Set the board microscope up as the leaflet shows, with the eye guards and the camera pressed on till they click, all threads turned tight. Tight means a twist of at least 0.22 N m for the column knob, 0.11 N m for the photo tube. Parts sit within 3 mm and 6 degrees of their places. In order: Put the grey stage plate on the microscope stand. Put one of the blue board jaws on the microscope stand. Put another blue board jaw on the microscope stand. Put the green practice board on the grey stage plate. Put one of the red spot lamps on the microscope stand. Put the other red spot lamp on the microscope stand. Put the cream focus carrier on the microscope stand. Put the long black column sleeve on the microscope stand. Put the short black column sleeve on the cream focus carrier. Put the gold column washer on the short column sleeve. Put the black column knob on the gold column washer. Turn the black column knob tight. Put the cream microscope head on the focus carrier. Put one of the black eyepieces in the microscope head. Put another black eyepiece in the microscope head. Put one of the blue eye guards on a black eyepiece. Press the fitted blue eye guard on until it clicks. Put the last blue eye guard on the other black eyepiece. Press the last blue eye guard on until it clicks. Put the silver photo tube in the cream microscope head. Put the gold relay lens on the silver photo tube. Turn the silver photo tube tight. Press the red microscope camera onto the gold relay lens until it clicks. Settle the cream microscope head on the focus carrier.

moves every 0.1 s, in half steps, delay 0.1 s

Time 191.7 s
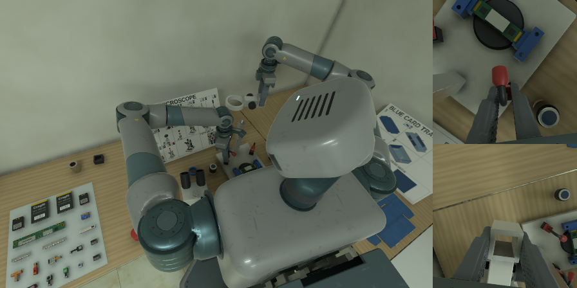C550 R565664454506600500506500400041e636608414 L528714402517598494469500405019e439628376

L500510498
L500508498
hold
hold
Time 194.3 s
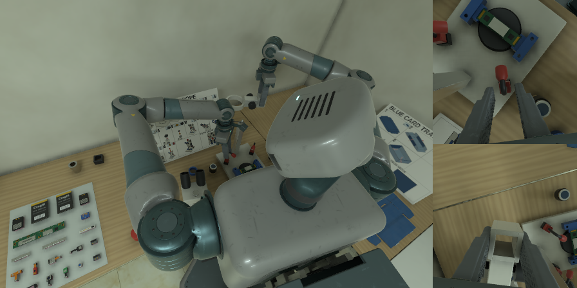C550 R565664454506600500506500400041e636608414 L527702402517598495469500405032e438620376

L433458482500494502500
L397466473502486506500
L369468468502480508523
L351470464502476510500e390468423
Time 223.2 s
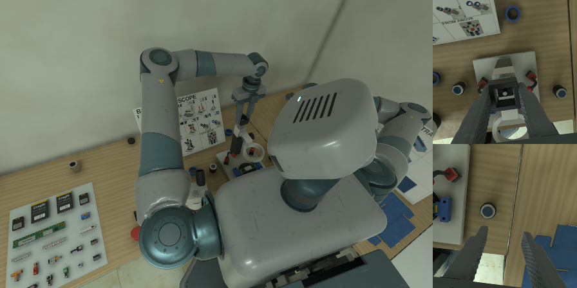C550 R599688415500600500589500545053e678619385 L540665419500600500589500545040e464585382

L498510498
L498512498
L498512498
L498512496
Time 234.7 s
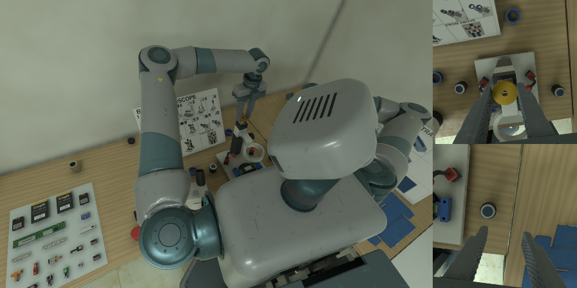C550 R599688415500600500589500545053e678619385 L540661420500600501589500545037e464584381

L500508496
L498510496
L498512496
L498512498
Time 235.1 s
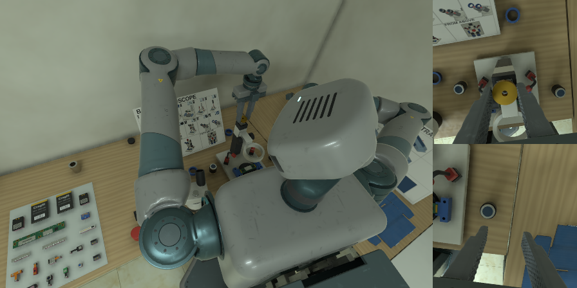C550 R599688415500600500589500545053e678619385 L540662419500600501589500545037e464584381

L498512498
L500510498
L500510496
L500510496
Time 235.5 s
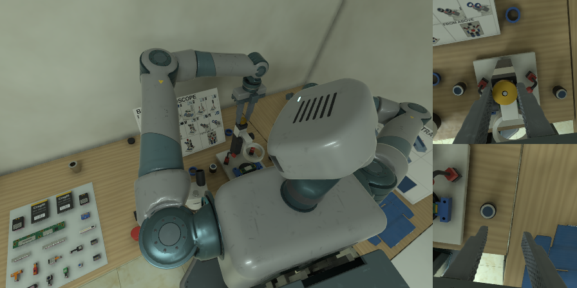C550 R599688415500600500589500545053e678619385 L540665420500600501589500545037e464586382

L498512496
L498510498
hold
hold
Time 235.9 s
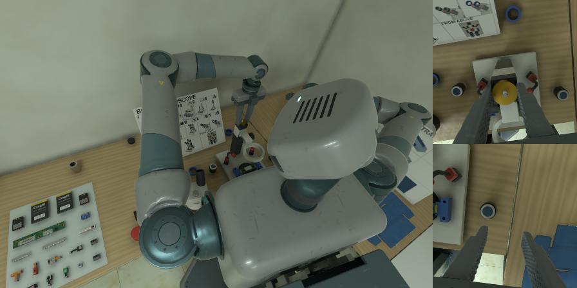C550 R599688415500600500589500545053e678619385 L540666419500600501589500545037e464587382

L498500498500500500513
hold
hold
L500498496
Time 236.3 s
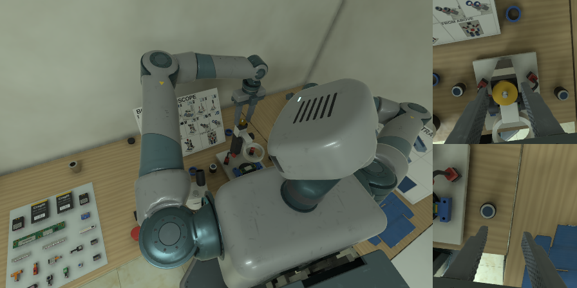C550 R599688415500600500589500545053e678619385 L540667420500600500589500545050e464587382

hold
hold
hold
L498498498
hold
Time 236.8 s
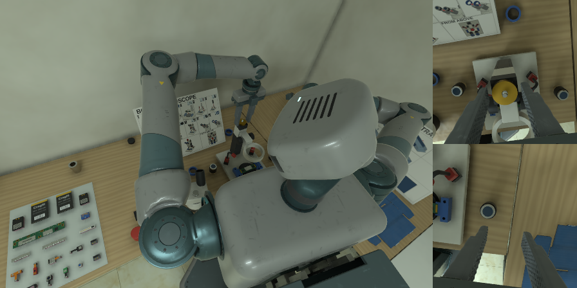C550 R599688415500600500589500545053e678619385 L540667420500600500589500545050e464587382

hold
L498478496
L496456496
L490434492
L476428485e482458485
L453442473502502500500
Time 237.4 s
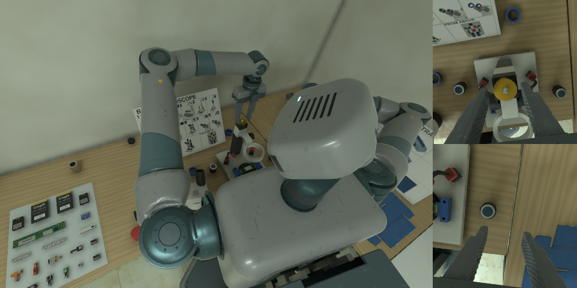C550 R599688415500600500589500545053e678619385 L540661419500600500589500545050e464585381

L427462462504504502500
L396486447506508504500
L372500440508510504500
L356510436508512504500e366494440
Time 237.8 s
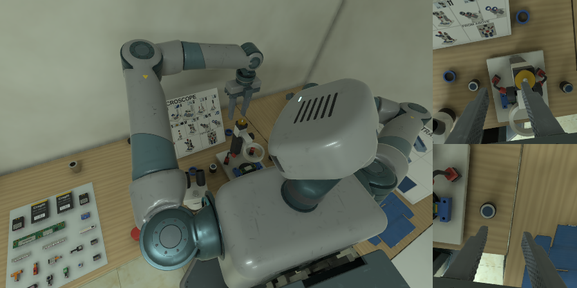C550 R599688415500600500589500545053e678619385 L527654413499600504591500542050e447578374

L348514441510514506500
L344516447510514506500
L343516453510514506500
L341516461510514506500e369522404
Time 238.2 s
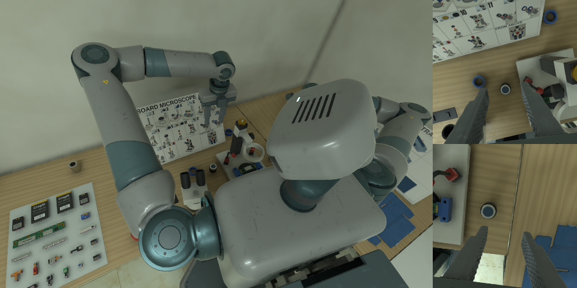C550 R599688415500600500589500545053e678619385 L504656405497599510593499536050e429578365

L339516469510514506500e373524394
L337516477512514504500e383528385
L337516485512514504500
L336516495512514504500
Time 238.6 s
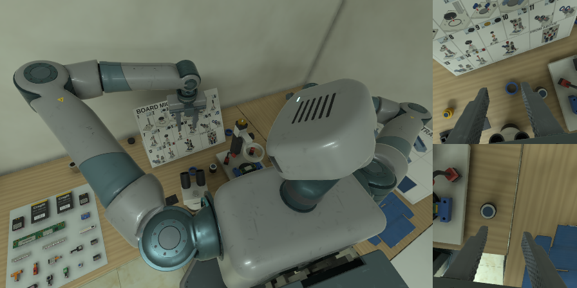C550 R599688415500600500589500545053e679619385 L477659400496599517596499528050e406582347

L336516505512514506500
L336516515512512506500
L339516525512512504500e443538398
L341516533512514504500
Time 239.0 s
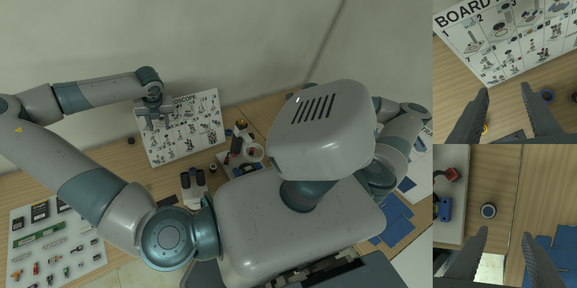C550 R599688415500600500589500545053e679619385 L449662400496597524598499519050e390590326

L343514541512514504500
L351514546512514504500
L364512552512512504500
L389516549512510502500
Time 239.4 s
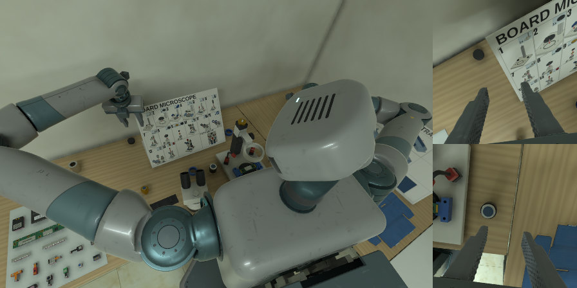C550 R599688415500600500589500545053e679619385 L419665408497595531599499510050e382597310

L415522545510508502500
L439550544510508502500e500524510
L455580549512510502500e503534520
L470616553512512502500e507546534
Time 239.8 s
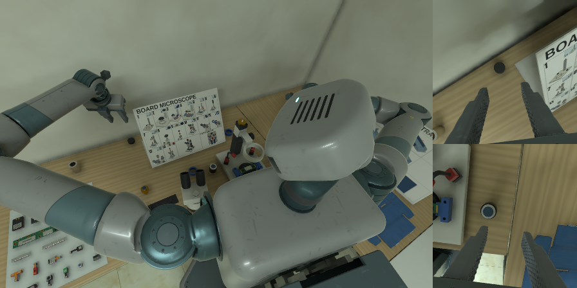C550 R599688415500600500589500545053e679619385 L406669415499593536600499506050e381601309

L480636557514512502500
L490648554512510502500
L498648552512510502500
L501636544
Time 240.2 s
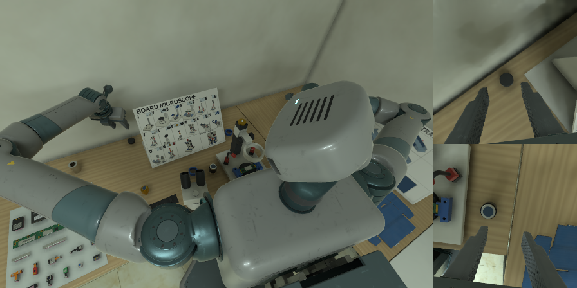C550 R599688415500600500589500545053e679620385 L401691425501591542600500499050e383610315

L505618536506504500500e523560549
L507588528e523544547
L505560518
L504534510
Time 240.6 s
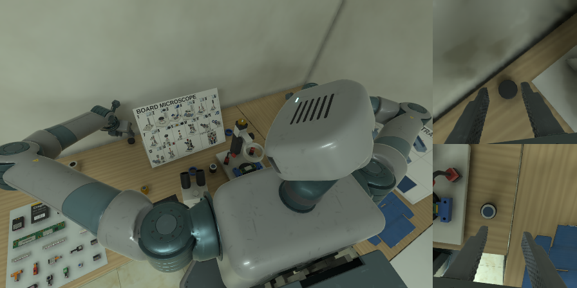C550 R599688415500600500589500545053e679619385 L400712431502589545600500495050e386620323

hold
hold
hold
hold
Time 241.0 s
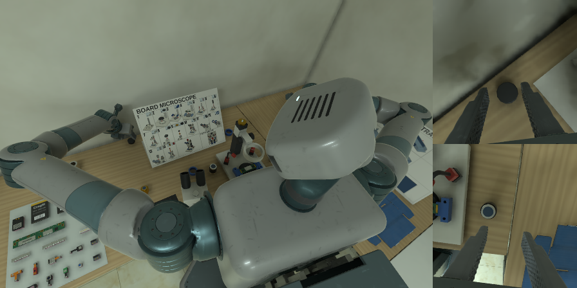C550 R599688415500600500589500545053e679619385 L401717433502589545600500496050e387622325

hold
hold
L504498500
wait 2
L502498498
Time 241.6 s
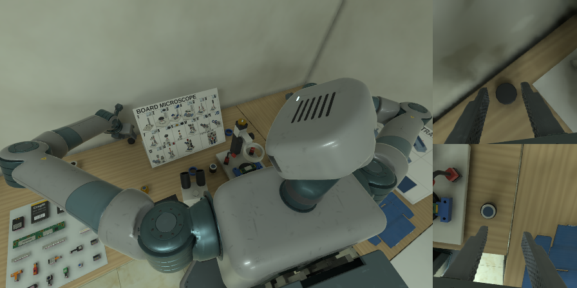C550 R599688415500600500589500545053e679619385 L401717433502589545600500495050e387622325

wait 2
L502508498
L502520498
L502534498
L500536498
